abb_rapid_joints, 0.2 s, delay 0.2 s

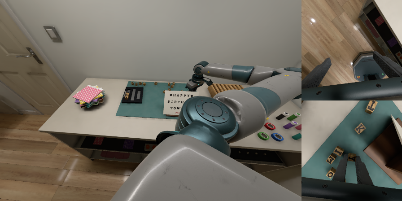R joints 91 124 -105 112 -96 77 12, 172 -710 30, 1 0 -100, 39 92 0, 23. L joints 106 42 -91 104 -76 97 -117, 579 218 262, 0 0 -100, 0 -100 0, 128. Torso joints 664. Base. Head -55 46. Camera 99 -68 591, 40 -57 -72, -82 -57 0
T_ROB_R: MoveAbsJ [90.9,124.4,-104.8,112.3,-96.1,76.8,11.8], vmax, fine, tool0;
T_ROB_R: g_MoveTo 23.2;
T_ROB_L: MoveAbsJ [106.3,42.0,-90.8,104.1,-75.7,96.7,-117.0], vmax, fine, tool0;
T_ROB_L: g_MoveTo 128.0;
Set_torso [664.2];
Set_base [0.0,0.0,0.0];
Set_head [-55.1,45.8];

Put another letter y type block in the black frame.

T_ROB_R: MoveAbsJ [89.6,124.8,-100.3,113.3,-94.2,79.8,12.1], vmax, fine, tool0;
T_ROB_R: g_MoveTo 17.2;
T_ROB_L: MoveAbsJ [106.4,42.0,-90.8,104.1,-75.7,96.8,-117.1], vmax, fine, tool0;
